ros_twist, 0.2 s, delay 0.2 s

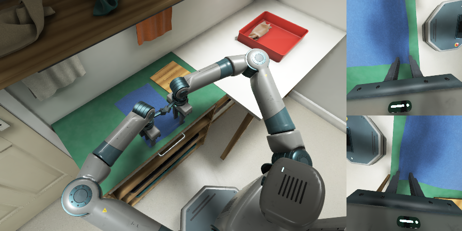R 571 -110 25, 0 0 -100, 100 -1 0, 32. L 576 77 24, -1 0 -100, -100 1 1, 33. Base. Camera 211 260 903, 38 -35 -85, -67 -74 0

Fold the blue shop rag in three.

right_twist: {linear: {x: 0.000, y: 0.001, z: -0.004}, angular: {x: 0.00, y: 0.00, z: 0.00}}
right_gripper: {position: 0.032}
left_twist: {linear: {x: 0.000, y: 0.001, z: -0.004}, angular: {x: 0.00, y: 0.00, z: 0.00}}
left_gripper: {position: 0.033}
cmd_vel: {linear: {x: 0.000, y: 0.000}, angular: {z: 0.00}}
